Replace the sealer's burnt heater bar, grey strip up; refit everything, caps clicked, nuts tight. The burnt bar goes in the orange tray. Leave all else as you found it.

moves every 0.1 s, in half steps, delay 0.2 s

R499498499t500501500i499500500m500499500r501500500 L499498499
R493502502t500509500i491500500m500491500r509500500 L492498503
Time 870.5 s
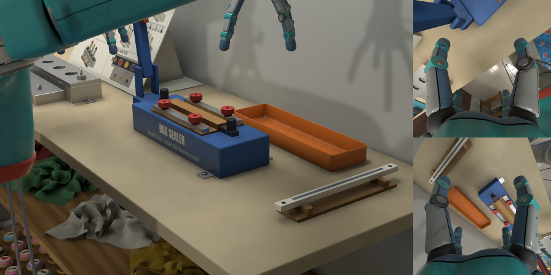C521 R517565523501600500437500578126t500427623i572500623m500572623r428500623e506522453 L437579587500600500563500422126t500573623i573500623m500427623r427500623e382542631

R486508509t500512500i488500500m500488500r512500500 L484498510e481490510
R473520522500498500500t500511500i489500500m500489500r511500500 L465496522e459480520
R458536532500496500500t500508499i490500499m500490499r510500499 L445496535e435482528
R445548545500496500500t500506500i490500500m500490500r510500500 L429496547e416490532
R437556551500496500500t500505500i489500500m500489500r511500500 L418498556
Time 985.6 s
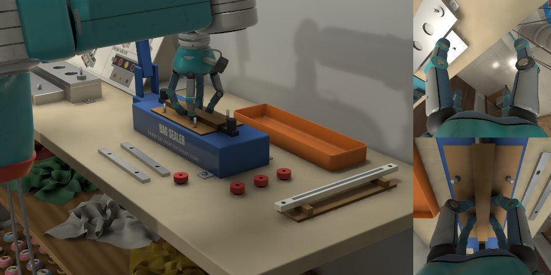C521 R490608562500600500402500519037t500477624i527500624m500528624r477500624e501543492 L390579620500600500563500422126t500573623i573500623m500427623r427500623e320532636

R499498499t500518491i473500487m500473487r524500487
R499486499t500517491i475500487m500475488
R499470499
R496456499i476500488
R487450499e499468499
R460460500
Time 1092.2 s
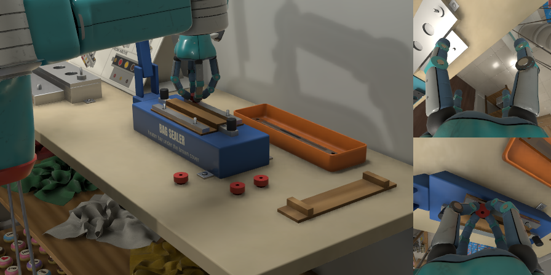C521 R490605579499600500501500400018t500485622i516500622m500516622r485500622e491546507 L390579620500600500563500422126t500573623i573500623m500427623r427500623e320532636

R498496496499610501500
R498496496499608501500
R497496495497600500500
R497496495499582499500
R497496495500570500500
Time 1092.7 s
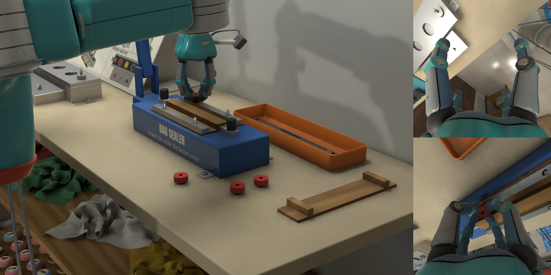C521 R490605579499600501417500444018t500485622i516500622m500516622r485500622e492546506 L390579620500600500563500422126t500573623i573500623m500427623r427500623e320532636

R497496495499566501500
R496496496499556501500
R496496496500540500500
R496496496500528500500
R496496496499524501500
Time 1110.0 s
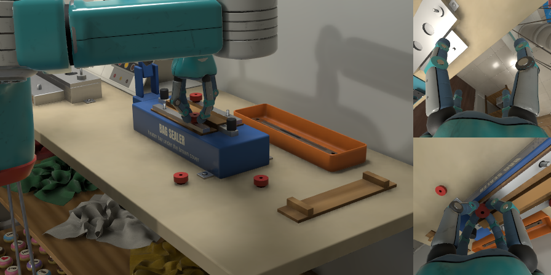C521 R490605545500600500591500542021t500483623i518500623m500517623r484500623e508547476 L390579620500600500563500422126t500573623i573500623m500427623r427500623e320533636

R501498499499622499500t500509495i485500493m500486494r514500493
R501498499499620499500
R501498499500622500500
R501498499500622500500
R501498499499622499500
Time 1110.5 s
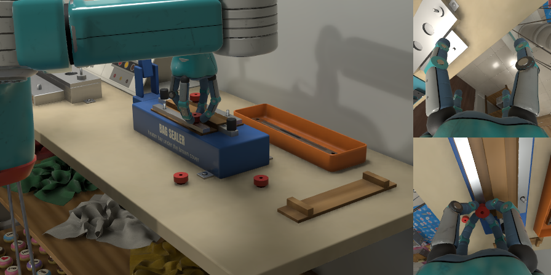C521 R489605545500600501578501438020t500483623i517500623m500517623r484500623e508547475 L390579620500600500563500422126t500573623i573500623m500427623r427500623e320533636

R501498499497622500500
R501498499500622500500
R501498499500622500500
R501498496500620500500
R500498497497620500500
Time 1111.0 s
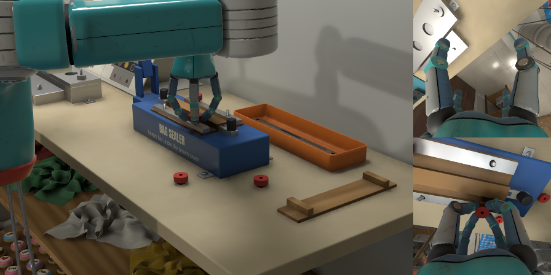C521 R490605546500600501478501402020t500484623i517500623m500517623r484500623e508548475 L390579620500600500563500422126t500573623i573500623m500427623r427500623e320533636

R500498497497622500500
R500498497499624501500e500494500
R500498497500620500500
R500498497499620499500
R500498497497622500500
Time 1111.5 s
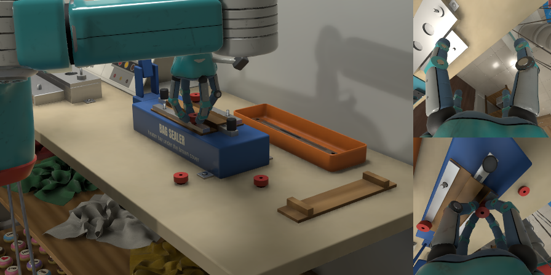C521 R490605546500600501403500476020t500484623i517500623m500517623r483500623e508547476 L390579620500600500563500422126t500573623i573500623m500427623r427500623e320533636

R500498497499624501500
R500498497500622500500
R500498497500612500500t500507497i489500495m500489495r511500495
R499498499500570500500t500502499i496500498m500496498r504500498
R499498499500518500500t500499500i501500500m500501500r499500500
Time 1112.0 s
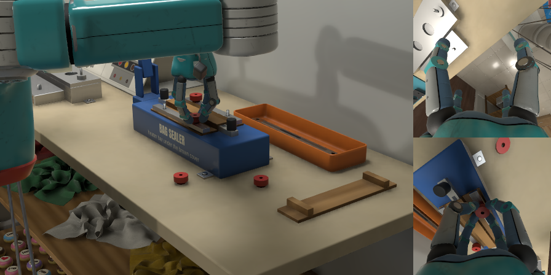C521 R490605545500600500434500575020t500484623i517500623m500518623r484500623e508547476 L390579620500600500563500422126t500573623i573500623m500427623r427500623e320533636

R499498499500454500500t500498500i502500500m500502500r498500500
R499498499500406500500t500497500i503500500m500503500r497500500
R499498499501382499500t500496500i504500500m500504500r496500500
R499496499501380499500t500494500i506500499m500506499r493500499
R499496499501380499500i505500500m500504500r495500500
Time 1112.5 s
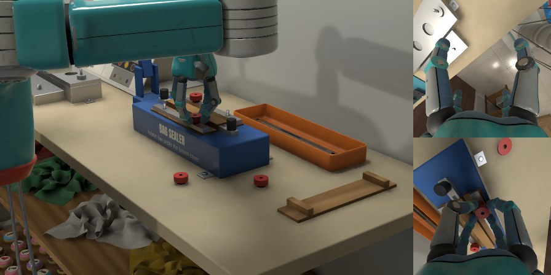C521 R490605545500600500407500538027t500480623i520500623m500521624r480500623e508548476 L390579620500600500563500422126t500573623i573500623m500427623r427500623e320533636

R500496500500380500500i503500500
R500498500500380500500e500494500
R497498500501378501500
R499496499503378500500
R499496499501378499500
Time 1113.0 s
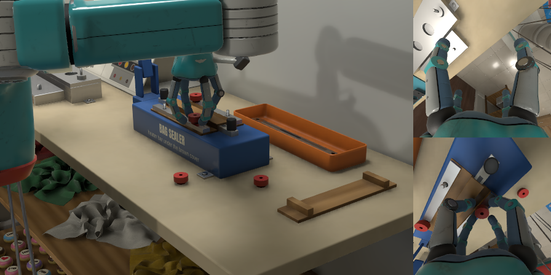C521 R490605545500600500425500434036t500476623i525500623m500525624r475500623e508547476 L390579620500600500563500422126t500573623i573500623m500427623r427500623e320533636

R499498499501378499500
R499498499500380500500
R500498497500380500500
R500496500501378499500
R500496500503378500500
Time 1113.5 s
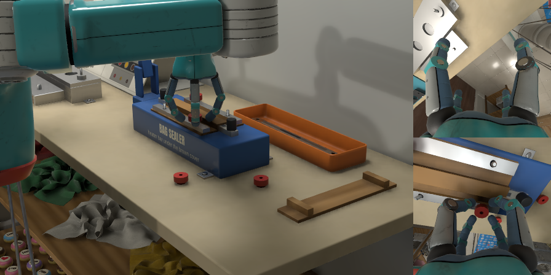C521 R490605545500600500526500403036t500476623i525500623m500525624r475500623e508548475 L390579620500600500563500422126t500573623i573500623m500427623r427500623e320533636

R499496499501378501500
R499498499500380500500
R499498499501380499500e499494504
R499498499501380499500
R499496499500380500500
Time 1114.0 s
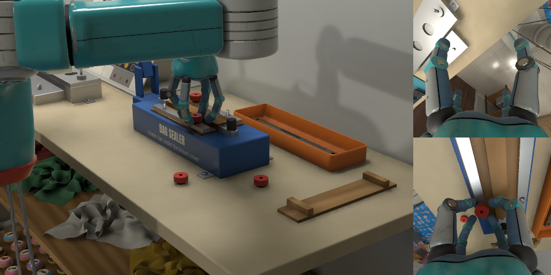C521 R490605545500600500600500491036t500476623i525500623m500525624r475500623e508548475 L390579620500600500563500422126t500573623i573500623m500427623r427500623e320533636

R499498499500378500500
R500498500500380500500
R500498500501378499500
R499496499503378500500t500503500i496500500m500495499r504500500
R499496499501380501500t500504500i495500500m500494499r505500500
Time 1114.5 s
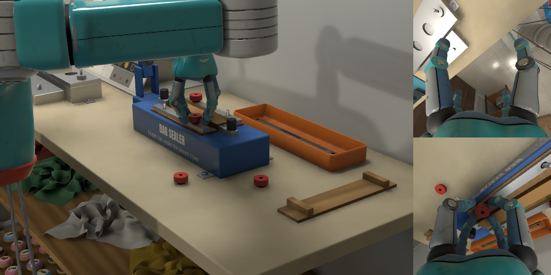C521 R490605545500600500561500579036t500476623i525500623m500525624r475500623e508548476 L390579620500600500563500422126t500573623i573500623m500427623r427500623e320533636

R499498499500388500500i495500500m500494500r505500500
R497498500500428500500t500504500i495500500m500495500r505500500
R497498500500472500500t500504500i495500500m500495500r505500500
Rt500504501i495500500m500494500r505500500
Rt500504501i499500500m500499500r506500500
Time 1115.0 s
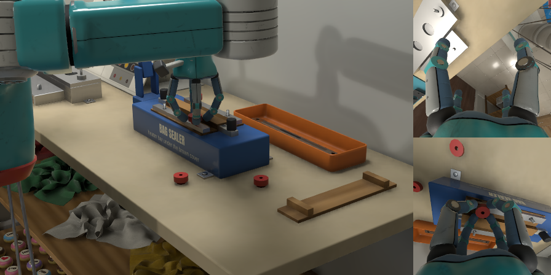C521 R490605545500600500489500599024t500481623i519500624m500519624r481500623e508548476 L390579620500600500563500422126t500573623i573500623m500427623r427500623e320533636

R500498497500510500500t500501499i496500498m500496498r504500498
R500498497500550500500t500505497i490500495m500491495r509500495
R499498499499594499500t500507495i486500493m500486493r512500493e500494500
R499498499499616499500t500506497i488500495m500488495r510500495
R499496499500620500500m500489495
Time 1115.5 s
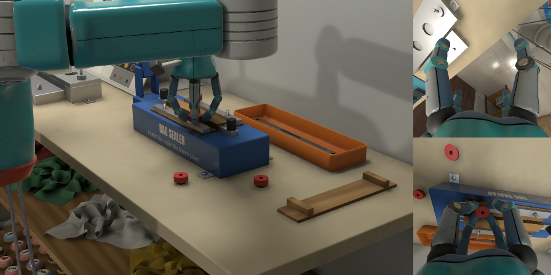C521 R490605545500600500524500597021t500483623i518500623m500518623r484500623e508548476 L390579620500600500563500422126t500573623i573500623m500427623r427500623e320533636

R499496499500622500500t500505498i490500496m500490496r509500496
R500496500500622500500
R500496500500620500500
R501496499500622500500
R501496499500622500500
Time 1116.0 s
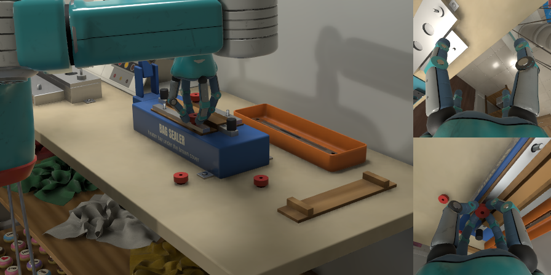C521 R490605545500600500599500511021t500483623i518500623m500517623r484500623e508548476 L390579620500600500563500422126t500573623i573500623m500427623r427500623e320533636

R500496500500620500500t500506497i489500495
R500498500500622500500t500507497i488500495m500489495r511500495
R501498499499622501500t500508496i487500494m500488494r513500494
R501496499499622501500i486500494m500487494e500494500
R501496499499622499500
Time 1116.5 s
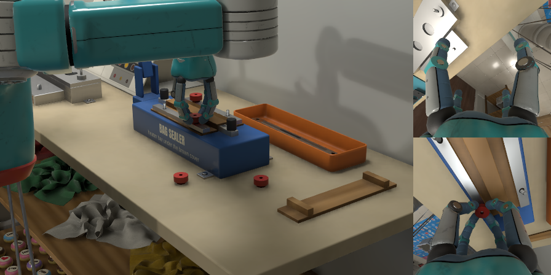C521 R490605545499600501554501416020t500483623i517500623m500517623r483500623e508548475 L390579620500600500563500422126t500573623i573500623m500427623r427500623e320533636

R501496499499622499500t500508496
R501498499500622500500r514500493
R501498499500622500500
R500496497499622499500
R500496497497622500500
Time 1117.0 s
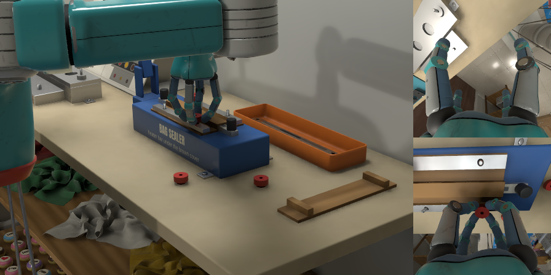C521 R490605545500600501457501409020t500483622i517500623m500517623r483500623e508548475 L390579620500600500563500422126t500573623i573500623m500427623r427500623e320533636

R501498499499622501500
R500498497500622500500
R500496497499622499500
R500496497497622500500
R500498497499620501500
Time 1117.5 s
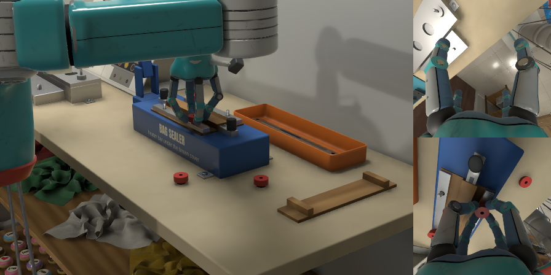C521 R490605545501600500400501499020t500483622i517500623m500517623r483500623e508548476 L390579620500600500563500422126t500573623i573500623m500427623r427500623e320533636

R500498497500622500500
R500496497500614500500t500506497i490500495m500490495r510500495
R500496497500572500500t500502500i496500499m500496499r504500499
R500498497500518500500t500499500i501500500m500501500r499500500
R500498497500454500500t500498500i502500500m500502500r498500500e500492500
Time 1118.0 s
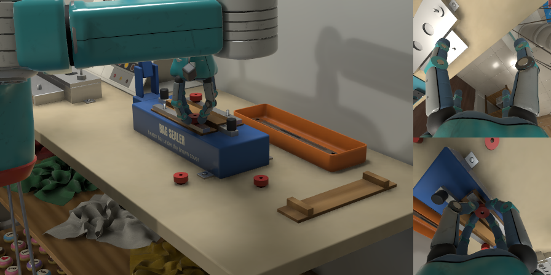C521 R490605545500600500442500581021t500483622i517500623m500518623r483500623e508548475 L390579620500600500563500422126t500573623i573500623m500427623r427500623e320533636

R499498499500406500500t500496500i503500500m500503500r497500500
R499496499500384500500t500495500i504500500m500504500r496500500
R499498499501380499500t500495500i506500499m500506499r494500499
R499498499501380499500m500504499
R499496499501382499500i503500500r496500500
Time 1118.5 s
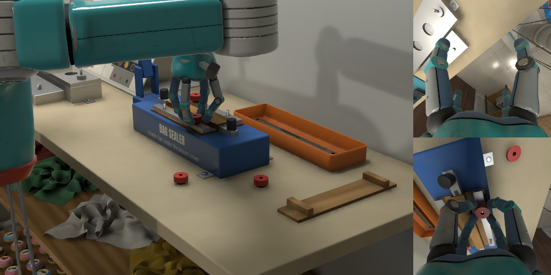C521 R490606545500600500400500507033t500477623i523500623m500523623r478500623e508547475 L390579620500600500563500422126t500573623i573500623m500427623r427500623e320533636

R499496499500382500500t500499500i501500500
R499496499500380500500
R500498500501380499500
R500498500503382500500
R499496499501380501500
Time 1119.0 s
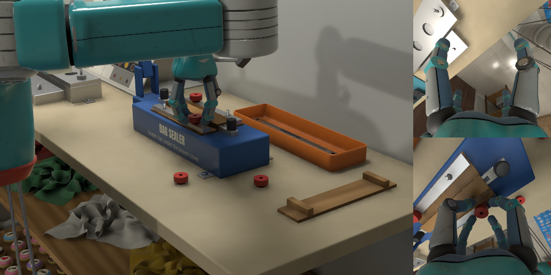C521 R490605545501600500439501421035t500476623i525500623m500525623r475500623e508548475 L390579620500600500563500422126t500573623i573500623m500427623r427500623e320533636

R499496499500380500500e500494500
R499498499501380499500
R499496499501380499500
R499496499500380500500
R500496500500382500500
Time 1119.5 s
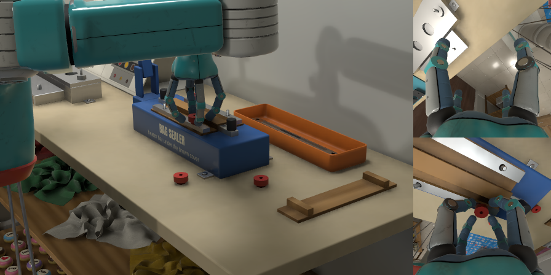C521 R490605545500600501543500410035t500476623i525500623m500525623r475500623e508547475 L390579620500600500563500422126t500573623i573500623m500427623r427500623e320533636

R500498500501382501500
R499498499503380500500
R499498499501380499500
R499496499501380499500t500503500i496500500m500497500r504500500
R497496500500380500500t500504500i495500500m500496500r505500500e499494501
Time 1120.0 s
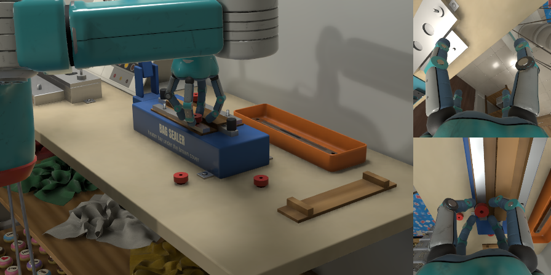C521 R490605545500600500600500497035t500476623i525500623m500525623r475500623e508548475 L390579620500600500563500422126t500573623i573500623m500427623r427500623e320533636

R499498499500388500500i495500500m500496500r505500500
R499498499500430500500t500504500i495500500m500496500r505500500
R499500499500474500500t500504500i495500500m500496500r505500500
Ri497500500m500496500r505500500
R499496499500500500500t500500501i500500499m500496501r506500500
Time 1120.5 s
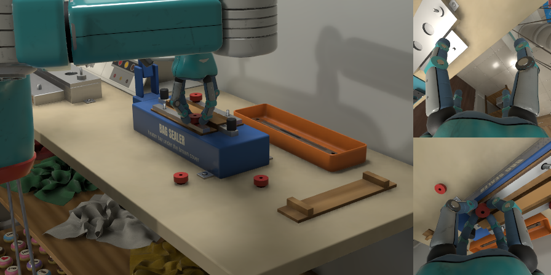C521 R490605545500600500575500566024t500481623i519500624m500519623r482500623e508547476 L390579620500600500563500422126t500573623i573500623m500427623r427500623e320532636

R499496499500508500500t500499500i501500499m500495500r501500499
R500498500500544500500t500504498i493500497m500495498r507500497
R499498499500584500500t500515492i477500488m500480488r522500487
R499498499500602500500t500524486i466500478m500469478r533500477
R499496499500606500500t500525484i465500475m500467475r535500473
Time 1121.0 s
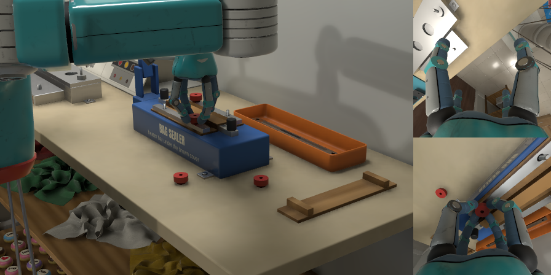C521 R490605545500600500592500540021t500482623i518500623m500516623r484500623e508548476 L390579620500600500563500422126t500573623i573500623m500427623r427500623e320532636

R499496499500608500500
R499496499500608500500
R500496500500608500500
R500496500500608500500e501494499
R500496500500608500500
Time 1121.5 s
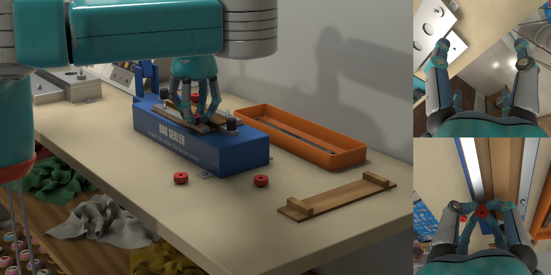C521 R490605545500600500584500446018t500483622i517500622m500515622r485500623e508548475 L390579620500600500563500422126t500573623i573500623m500427623r427500623e320532636

R500496500500608500500t500527482i463500471m500465471r538500468
R501496499500610500500t500526482m500466472r537500469
R501496499500608500500m500465471r538500467
R501496499497608500500t500529478i460500465m500462466r540500462
R501496499497608500500t500532475i458500460m500460461r542500457
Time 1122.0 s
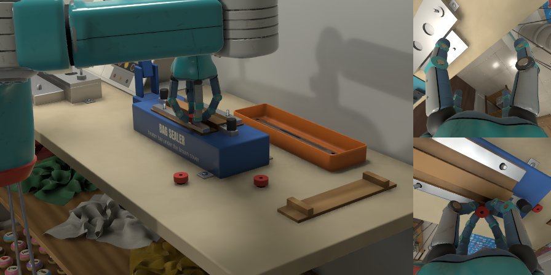C521 R489606545500600501491501400018t500483622i516500622m500515622r485500623e508548475 L390579620500600500563500422126t500573623i573500623m500427623r427500623e320533636

R501496499499608499500
R501496499500604500500t500531475
R501496499500590500500
R503496497499576499500
R503496497499568499500
